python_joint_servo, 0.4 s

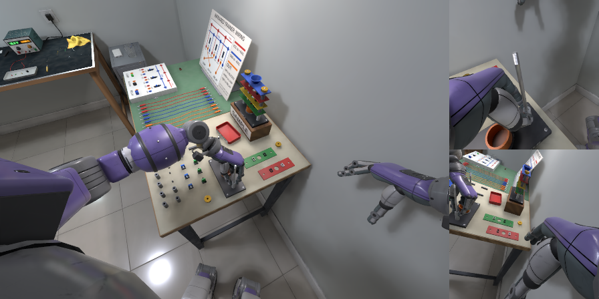R joints 17 93 -31 133 67 -32 28, 328 -249 200, -8 16 -98, 91 42 0, 96, tips 15 -12 123, 21 106 124, 4 106 125, -13 107 122. L joints 39 36 -49 91 83 -63 -29, 348 59 52, -39 -18 -91, -42 91 0, 1, tips 16 -36 124, 16 -58 125, 7 -45 62, -10 -43 55. Torso joints 523. Base. Camera 93 20 605, 56 16 -82, 27 -96 0
right.servo_j([0.301, 1.618, -0.540, 2.317, 1.164, -0.566, 0.490])
right.gripper.move(0.096)
right.move_thumb(0.015, -0.012, 0.123)
right.move_index(0.021, 0.106, 0.124)
right.move_middle(0.004, 0.106, 0.125)
right.move_ring(-0.013, 0.107, 0.122)
left.servo_j([0.675, 0.629, -0.863, 1.595, 1.451, -1.107, -0.502])
left.gripper.move(0.001)
left.move_thumb(0.016, -0.036, 0.124)
left.move_index(0.016, -0.058, 0.125)
left.move_middle(0.007, -0.045, 0.062)
left.move_ring(-0.010, -0.043, 0.055)
torso.move(0.523)
base.move(0.000, 0.000, 0.000)

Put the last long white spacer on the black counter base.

left.servo_j([0.673, 0.627, -0.864, 1.591, 1.448, -1.103, -0.505])
left.gripper.move(0.000)
left.move_thumb(0.017, -0.049, 0.120)
left.move_index(0.018, -0.046, 0.121)
